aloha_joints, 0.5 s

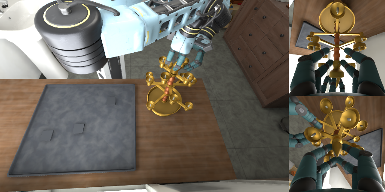R joints 85 32 -87 108 92 -95 148, 395 -75 326, -12 -4 -99, 31 -95 0, 18, tips 18 -16 130, 19 18 130, -19 5 126, -19 -5 127. L joints 80 45 -103 105 -65 39 34, 422 10 267, -8 -71 -70, 99 -11 0, 34, tips 19 25 131, 19 -25 131, -19 -17 133, -19 16 133. Torso joints 853. Base. Camera 527 -448 686, -29 44 -85, 79 61 5
[1.404, 0.782, -1.798, 1.837, -1.128, 0.683, 0.594, 0.30, 0.019, 0.025, 0.131, 0.019, -0.025, 0.131, -0.019, -0.017, 0.133, -0.019, 0.016, 0.133, 1.482, 0.552, -1.523, 1.883, 1.603, -1.662, 2.591, 0.16, 0.018, -0.016, 0.130, 0.019, 0.018, 0.130, -0.019, 0.005, 0.126, -0.019, -0.005, 0.127, 0.853, 0.000, 0.000, 0.000]

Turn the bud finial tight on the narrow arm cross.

[1.405, 0.779, -1.800, 1.837, -1.131, 0.681, 0.598, 0.30, 0.019, 0.025, 0.131, 0.019, -0.025, 0.131, -0.019, -0.004, 0.130, -0.019, 0.004, 0.129, 1.466, 0.567, -1.501, 1.894, 1.607, -1.635, 2.930, 0.02, 0.019, 0.007, 0.119, 0.018, -0.016, 0.112, -0.019, -0.015, 0.114, -0.019, 0.016, 0.113, 0.853, 0.000, 0.000, 0.000]
